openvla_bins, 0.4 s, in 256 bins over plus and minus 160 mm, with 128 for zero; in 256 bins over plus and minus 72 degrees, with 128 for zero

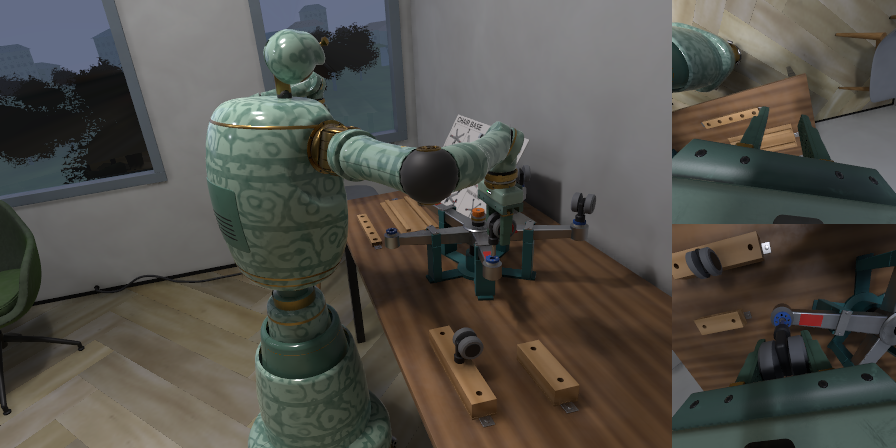R 364 23 1034, 12 90 42, -19 -39 90, 47. L -56 -329 1783, 14 90 42, 33 -44 84, 42. Base. Camera 737, -13 -90 -41

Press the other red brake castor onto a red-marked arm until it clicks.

128 135 131 128 128 128 85 128 128 128 128 128 128 97 128 128 128
